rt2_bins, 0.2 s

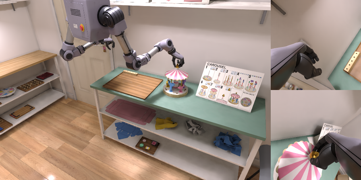R 544 -374 252, 0 0 -100, 76 -66 0, 19, tips 15 28 124, 22 63 125, 5 62 125, -11 40 62, -27 38 56. L 382 303 305, 36 12 -92, -93 13 -35, 25, tips 15 -27 124, 22 -67 125, 5 -67 125, -11 -40 66, -27 -37 59. Base. Camera -674 -1148 885, 58 62 -52, 71 -70 -4

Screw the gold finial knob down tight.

0 128 128 126 128 128 128 243 128 132 126 128 126 127 128 126 127 128 128 127 128 128 127 128 128 128 128 128 128 189 128 128 128 128 128 128 128 128 128 128 128 128 128 128 128 128 128 128
